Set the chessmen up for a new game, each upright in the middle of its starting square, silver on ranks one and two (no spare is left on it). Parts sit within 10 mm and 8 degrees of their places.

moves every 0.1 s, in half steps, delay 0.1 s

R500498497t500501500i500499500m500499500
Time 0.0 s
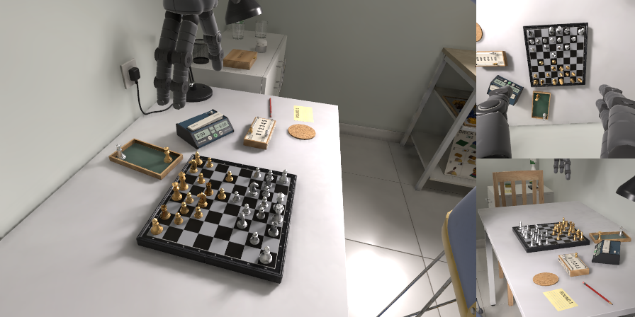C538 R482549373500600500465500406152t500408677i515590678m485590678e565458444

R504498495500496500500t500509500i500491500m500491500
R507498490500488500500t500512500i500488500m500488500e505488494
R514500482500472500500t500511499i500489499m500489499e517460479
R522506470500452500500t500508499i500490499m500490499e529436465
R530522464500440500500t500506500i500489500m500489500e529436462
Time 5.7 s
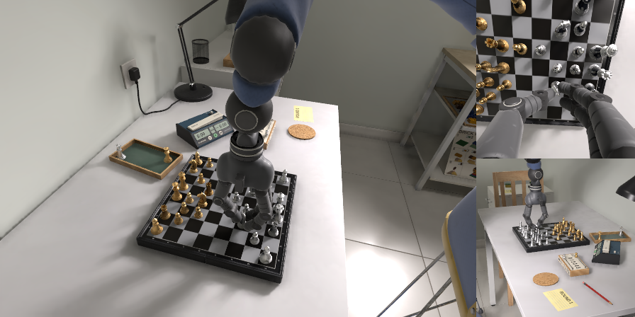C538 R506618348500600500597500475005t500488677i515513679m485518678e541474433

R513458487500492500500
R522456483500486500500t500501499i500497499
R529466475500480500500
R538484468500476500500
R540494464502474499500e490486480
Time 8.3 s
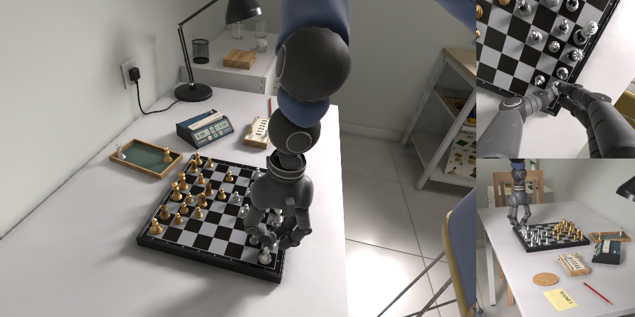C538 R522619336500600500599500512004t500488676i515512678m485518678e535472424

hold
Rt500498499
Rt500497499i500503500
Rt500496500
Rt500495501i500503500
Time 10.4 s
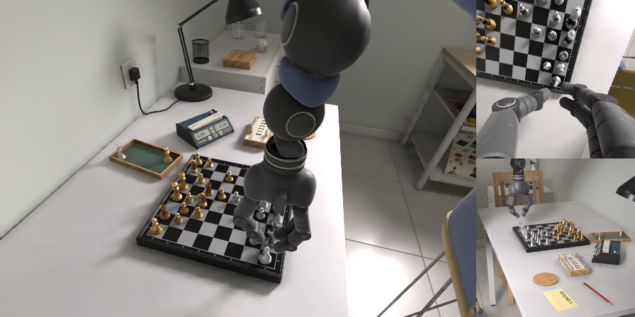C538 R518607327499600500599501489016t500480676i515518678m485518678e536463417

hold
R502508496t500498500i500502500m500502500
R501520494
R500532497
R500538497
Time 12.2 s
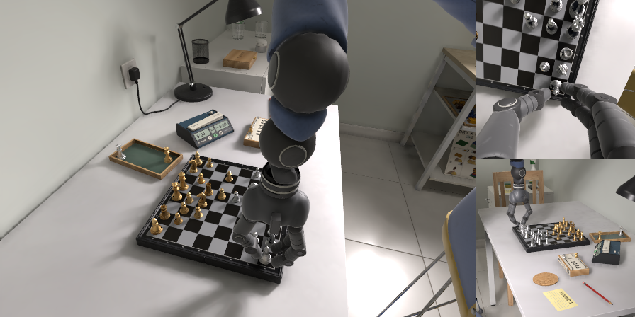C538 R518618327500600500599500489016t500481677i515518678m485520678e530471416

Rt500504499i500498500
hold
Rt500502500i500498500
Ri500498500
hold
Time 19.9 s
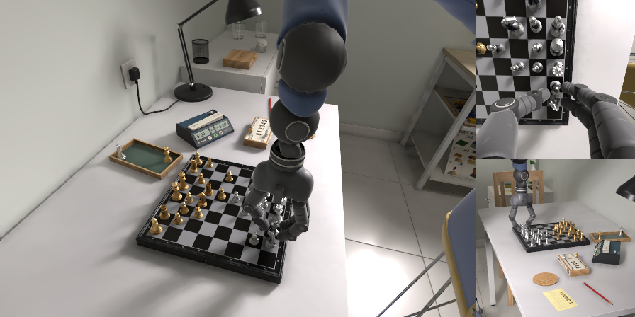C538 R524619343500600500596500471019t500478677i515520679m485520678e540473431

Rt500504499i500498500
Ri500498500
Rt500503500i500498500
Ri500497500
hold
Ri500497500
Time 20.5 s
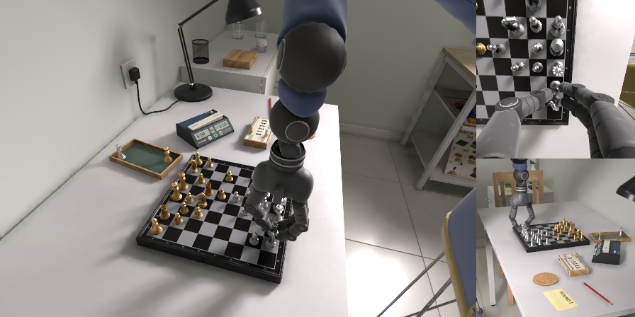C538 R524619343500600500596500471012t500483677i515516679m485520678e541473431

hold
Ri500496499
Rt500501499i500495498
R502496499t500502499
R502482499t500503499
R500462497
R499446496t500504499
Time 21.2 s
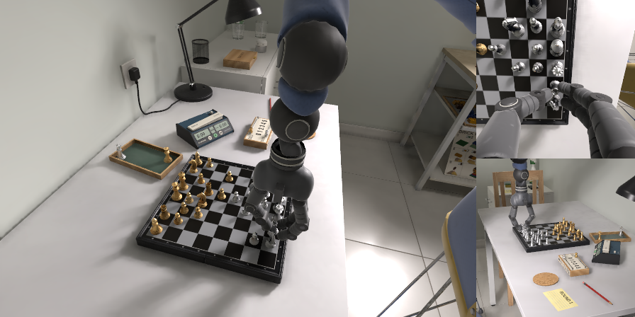C538 R524617343500600500596500471010t500483677i515513678m485520678e541472432

R500442493500502500500e531460504
R497458487500506500500t500503500
R494478479500512500500
R490492467500518500500
R488496461500522500500
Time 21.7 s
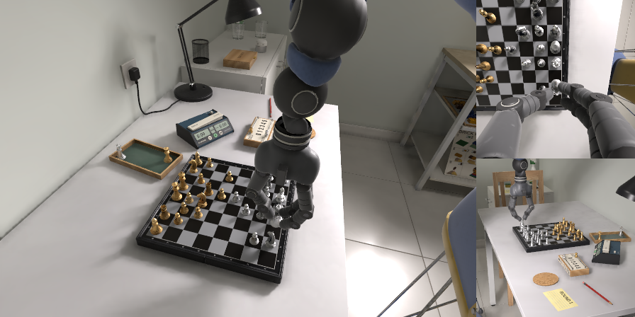C538 R523606341500600500594500466010t500484677i515513678m485520678e546463430

R489498456500524500500
R489500456500524500500e470502465
R490512460500522500500
R492524466500520500500
R496530478500512500500
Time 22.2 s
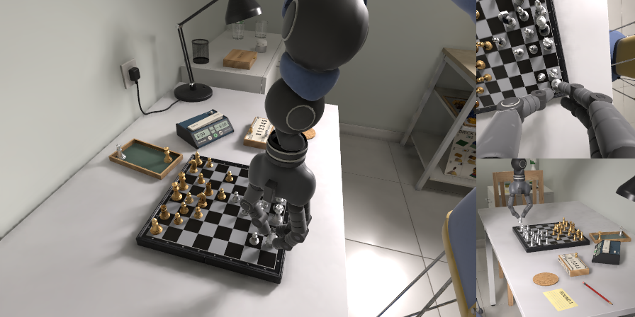C538 R520607330500600500585500447010t500484677i515513678m485520678e538464420

R497528490498506501500
R500518493
R502506496
R502500496501500502500
R500498497
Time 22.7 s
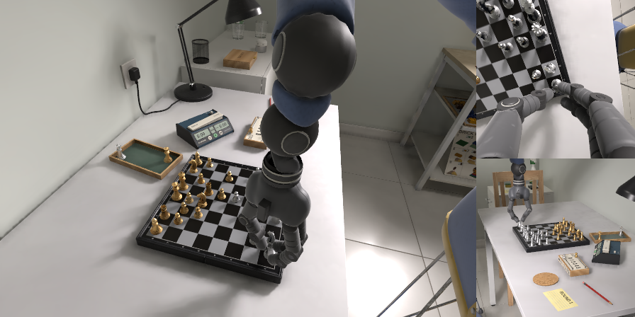C538 R519614327500600499581500441010t500484677i515513678m485520678e532469418

hold
hold
R498498497
R494500495
R495506494
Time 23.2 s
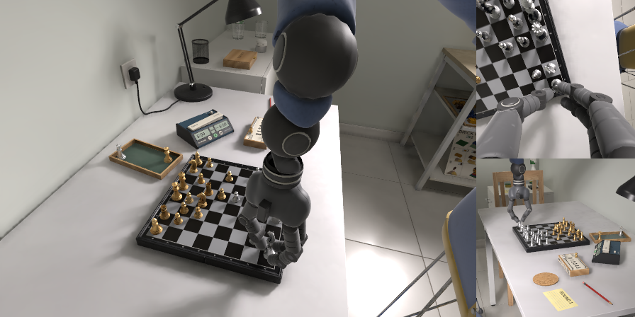C538 R518614327500600500581500441010t500484677i515513678m485520678e532469417

R498514497
R499518498
R500518497e492514499
R503512498e495510496
R502508499e497508502
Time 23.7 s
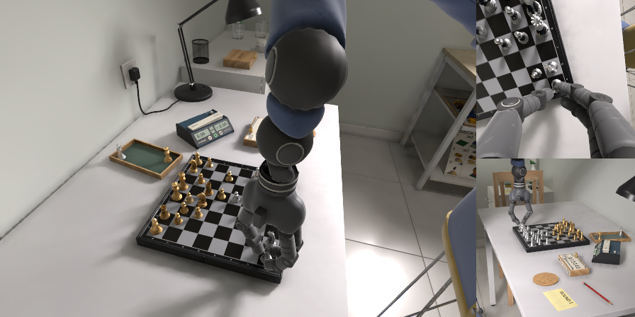C538 R517617327500600500581500441009t500485677i515513678m485520678e530472416

hold
R500500497
hold
hold
Rt500498499i500502499
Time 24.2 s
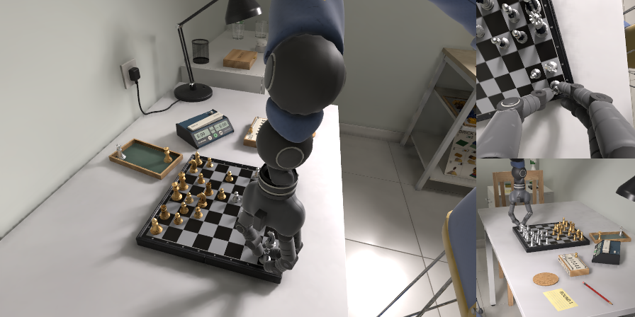C538 R517619327500600500581500441009t500485677i515513678m485520678e529473416

hold
Rt500498499
Rt500498499i500503500
Rt500497500i500503501
Rt500496501i500504501
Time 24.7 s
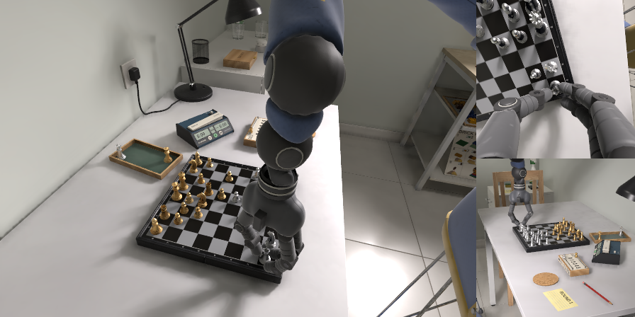C538 R517619327500600500581500441013t500482676i515515677m485520678e529473416

Rt500496501i500503501
Rt500498500i500503500
Rt500499500
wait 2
R502482499
R500464500500502500500
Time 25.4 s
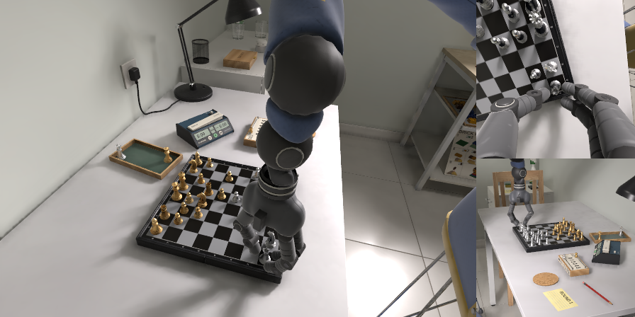C538 R517619327500600500581500441020t500478677i515520678m485520678e529473416

R498448507500508500500
R496444518502518499500
R490458536502532499500e542478538
R483478553500546500500e543494553
R480492563500554500500e541508560
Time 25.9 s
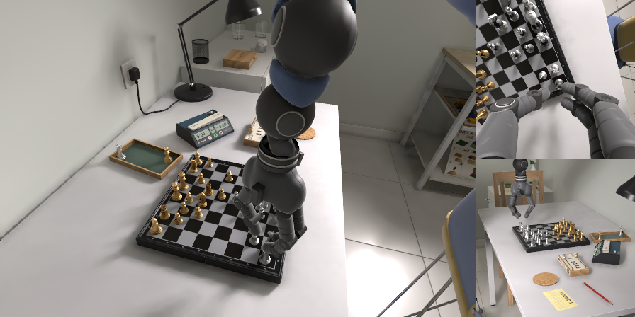C538 R516607331500600500572500431020t500478677i515520678m485520678e538465422

R478496567500558500500e540514558
R478498567502558499500e538516556
R480498566502558499500e537516552
R484498561503554500500e535516549
R485498557501548502500e533514543
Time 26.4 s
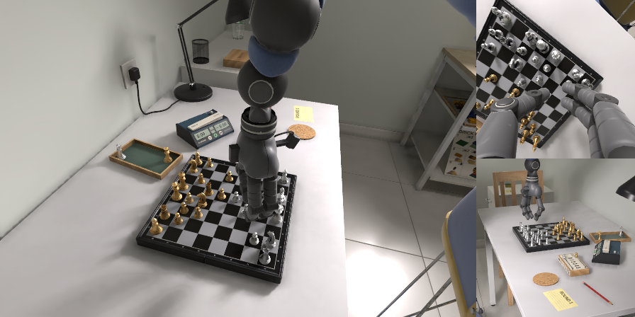C538 R510606350500600499526499403020t500478677i515520678m485520678e549468437

R489498539501534502500
R494498522502520499500
R498500507502508499500
R500502500
R502500496501500502500
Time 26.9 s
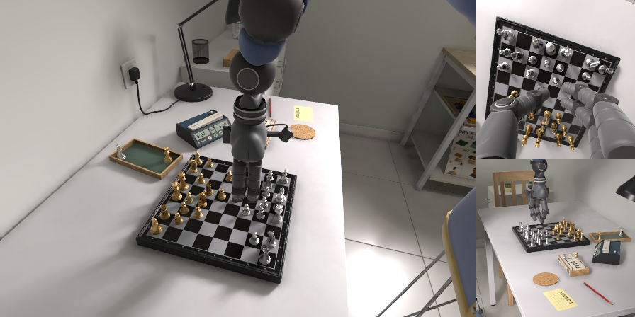C538 R507607360501600500498500400020t500478677i515520678m485520678e554470444

hold
hold
hold
R500510497t500502500i500499500m500499500
R499526496t500505498i500497499m500497499
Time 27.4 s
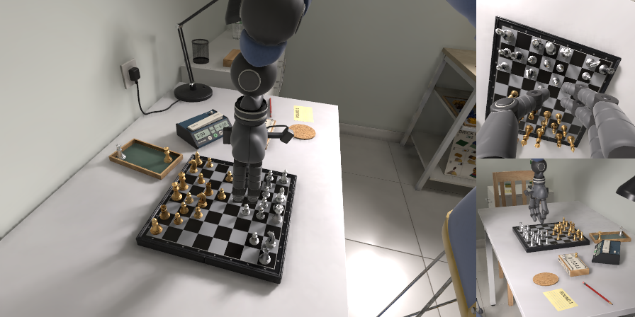C538 R507607359500600500498500400020t500478677i515520678m485520678e554470444

R499540496t500502500i500499500m500499500
R500546497t500503499i500497499m500497499
R502542499t500499500i500500501m500500501e483530501
R502534499t500503499i500498499m500498499e487522500
R502520496t500498501i500500501m500501501
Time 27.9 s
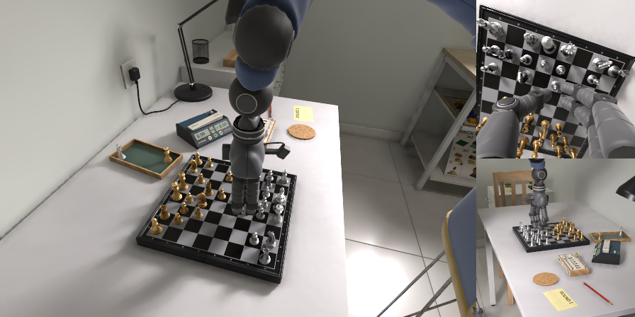C538 R507618359500600500498500400014t500482676i515518677m485518677e549477443

R503510498
R502502499t500498501i500501501
hold
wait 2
Rt500502501i500498501
hold
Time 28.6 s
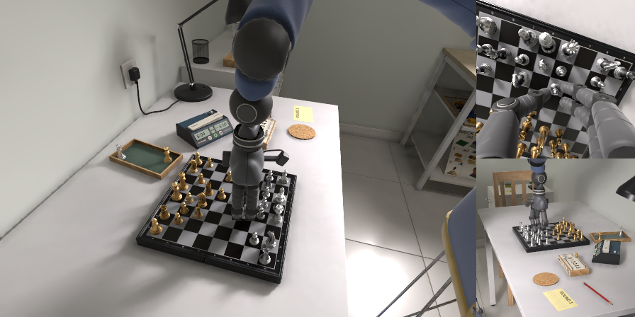C538 R507621359500600500498500400016t500480677i515518678m485519678e547480443

Rt500503500i500498500
Rt500504499i500496499
Rt500504499i500496499
hold
hold
Ri500498500
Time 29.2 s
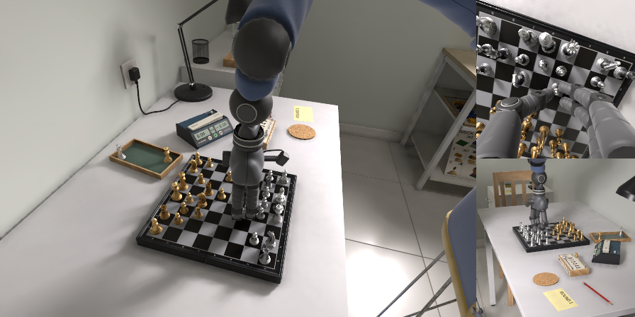C538 R507621359500600500498500400009t500485677i515514678m485519678e547480443

Rt500502501
hold
Rt500502500
Rt500502499
R500496497t500500499
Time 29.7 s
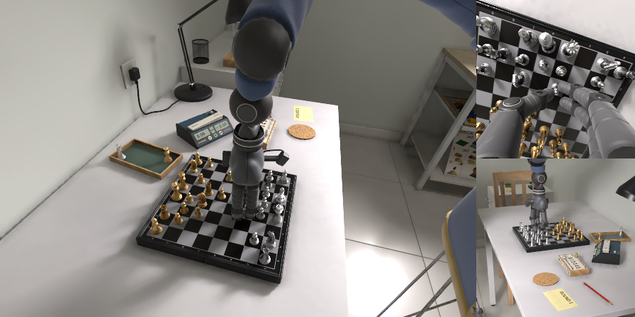C538 R507621359500600500498500400007t500486678i515514679m485519678e547480443

R501484492t500499499
R501472482
R502460460
R502456438t500501500
R503466422500498500500t500502500e467476447
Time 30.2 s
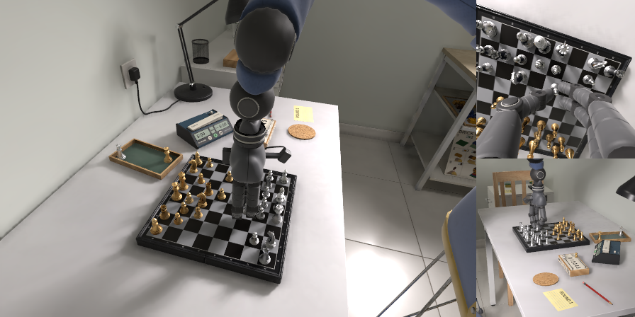C538 R507616355500600500498500400008t500485677i515513679m485519678e547476441

R504482416t500503500e459484440
R503494419500498500500e456496443
R505500428e458506452
R505502448e470508468
R501502469e484506482
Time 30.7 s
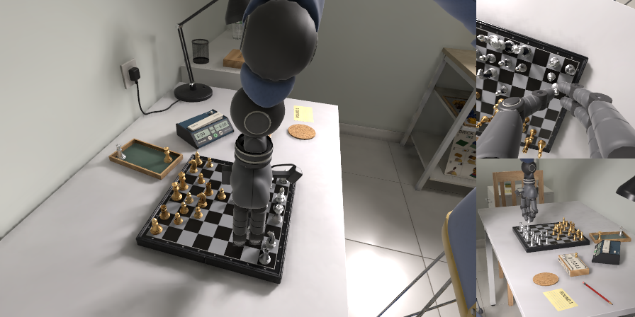C538 R508612334500600501499501400007t500487677i515514679m485519678e535472424

R502504486
hold
R502500499
hold
hold
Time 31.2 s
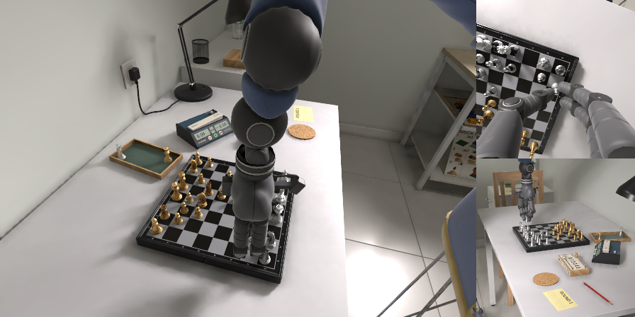C538 R509613331500600500499500400007t500487677i515514679m485519678e533473421

hold
R502512499
R503526498500502500500
R503532498
R500530497
R500522497
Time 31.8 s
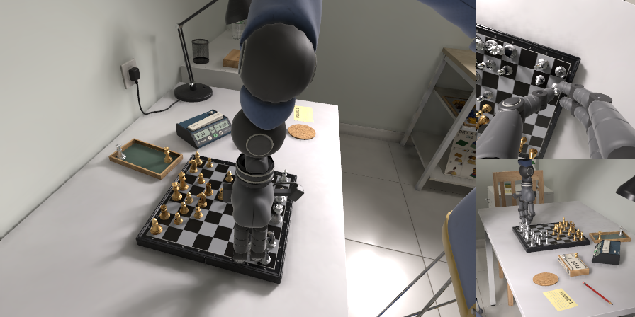C538 R509618331500600500499500400007t500487677i515514679m485519678e531477421

R502512499
R502504499
hold
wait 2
Rt500498500i500502500
hold
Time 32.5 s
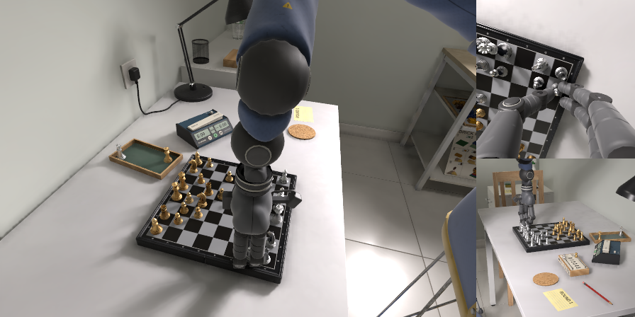C538 R509621331500600500499500400007t500487677i515514679m485519678e529480421

hold
Rt500498500i500502500
hold
Rt500498500i500502500
Ri500502500
Rt500498500
Ri500502500
Rt500498500
hold
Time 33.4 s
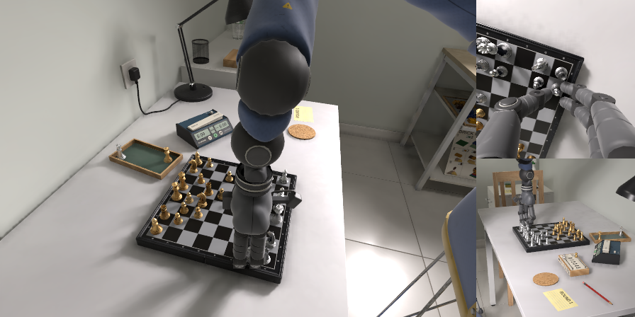C538 R509621331500600500499500400015t500481677i515519679m485519678e529480421

Ri500500499
R500494497
R500478497
R499458498500498500500e518470504
R482440503500488500500e526456505
R460432508500476500500e529456505
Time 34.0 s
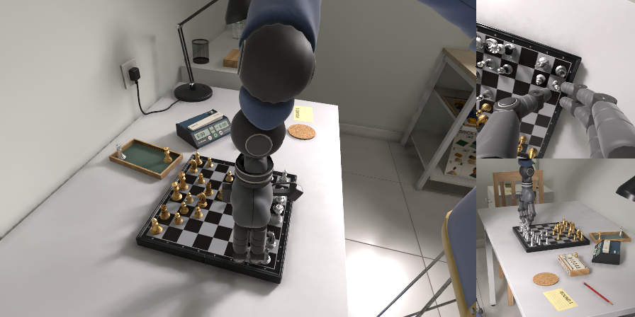C538 R508615331500600500501500400016t500481677i515519678m485519678e531476421

R434450513502460499500e517472499
R415476517502444499500e503486490
R406492519500438500500e493494485
R405496520500438500500e489496483
R406498522500438500500e486496475
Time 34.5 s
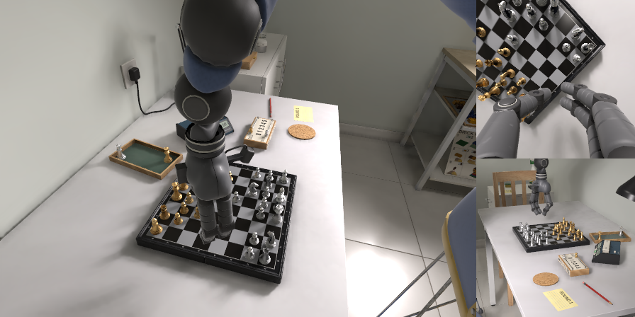C538 R487607336501600500545500411016t500481677i515519678m485519678e534468420

R407498521500438503500e484496469
R407496521500438503500
R415498520500442503500
R434498516501456502500
R459498509501472502500
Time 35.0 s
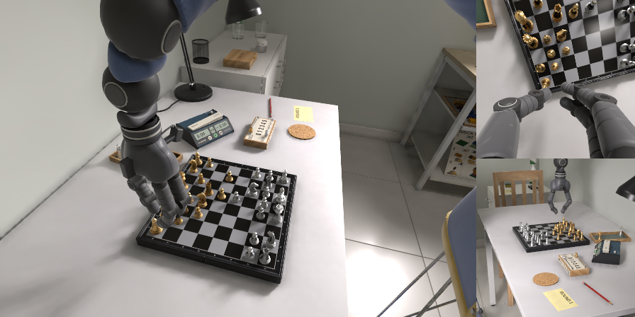C538 R462607342501600500586499448016t500480677i515519678m485519678e530467412

R481500502
R497502500500496503500
hold
R502498499501500502500
hold
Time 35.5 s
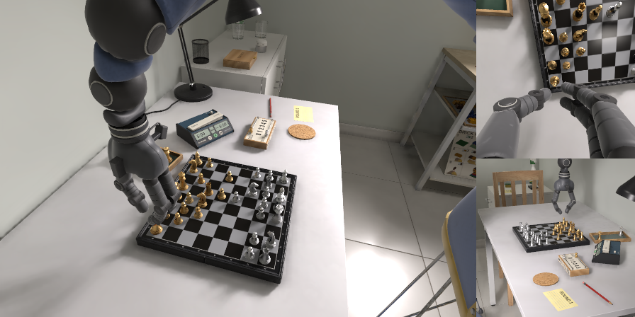C538 R458607343500600500590500457016t500480677i515519678m485519678e529467410

hold
R499508496t500497500i500502500m500501500
R498518497e489514496
R499530498e486520495
R500534497e486524498
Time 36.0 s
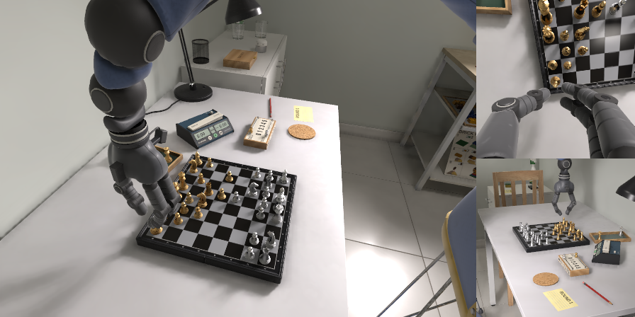C538 R458610343500600500590500456019t500478677i515520678m485520678e528468409

R502534499
R502526499
R502516499
R500506497
hold
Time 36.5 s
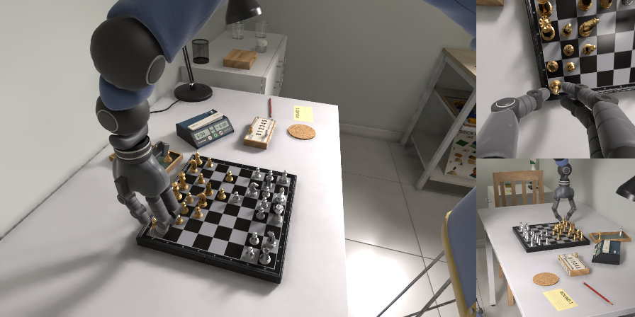C538 R458618343500600500590500456020t500478677i515521678m485520678e525473409

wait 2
Rt500503500i500498500m500499499
hold
Rm500499500
Rt500503500i500498500
Rt500503500
Rt500503500i500498500
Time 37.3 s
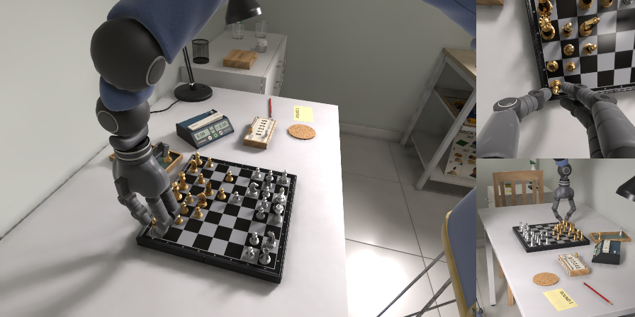C538 R458618343500600500590500456015t500481677i515519678m485519678e525473409

Rt500504499i500498500
hold
Ri500498501
Rt500501500i500498500
Ri500497500
Ri500497499
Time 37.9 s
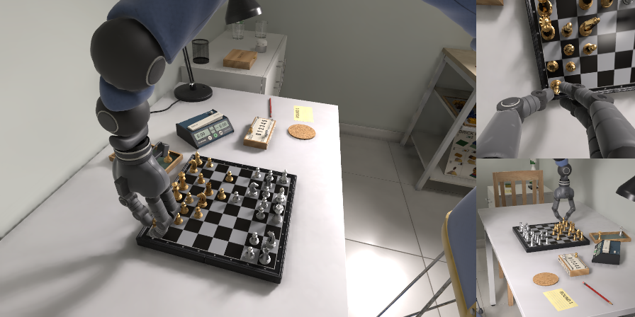C538 R458618343500600500590500456009t500486677i515515679m485519678e525473409

Ri500497499
R502484499i500496499
R502468499t500501500
R502454499t500502500
R504450505500496500500t500503499
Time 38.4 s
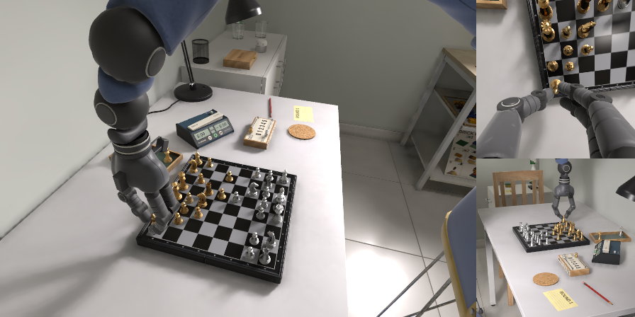C538 R458614343500600500590500456008t500485677i515513678m485519678e526472409

R509462518500488500500e520474510
R514480535500478500500e522478516
R518492547500472500500
R519498551500468500500e523506543
R518498549502470499500e519520551
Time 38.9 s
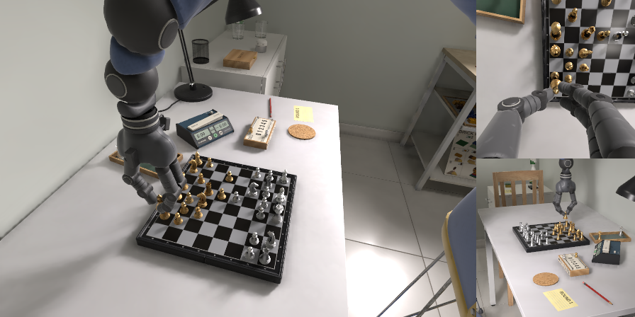C538 R461607352499600500596500473007t500486677i515513678m485519678e533465413

R517500542502476499500
R511506524500484500500
R506514508500492500500
R503520500
R500520500
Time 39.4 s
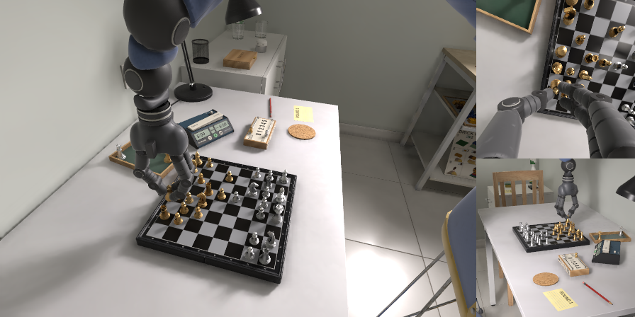C538 R464610360500600500599500490007t500486677i515513678m485519678e536467422

R500514500
R502506499
hold
hold
hold
R502506499e495518506
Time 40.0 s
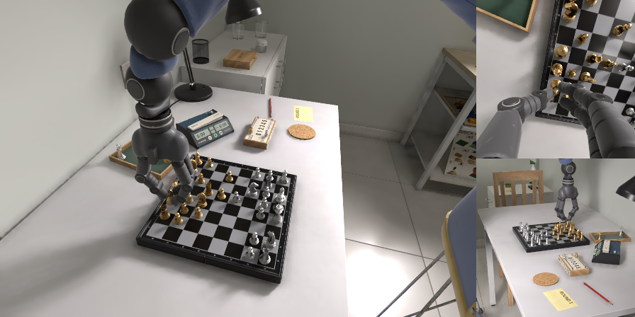C538 R464613360500600500599500489007t500486677i515513678m485519678e535470422

R500514500e493530513
R500518500e489538516
R500518497e489538516
R502514496
R503508498
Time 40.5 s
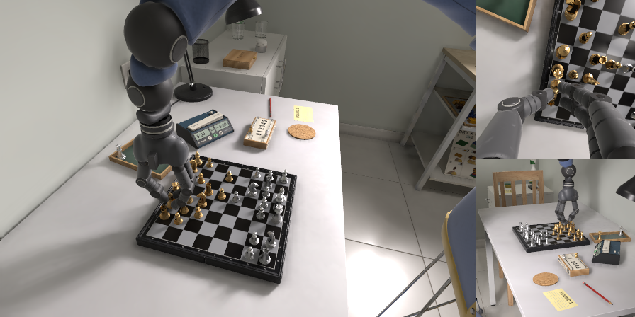C538 R463617360500600500599500489007t500486677i515513678m485519678e534476425

hold
hold
Rt500498500i500502500
hold
hold
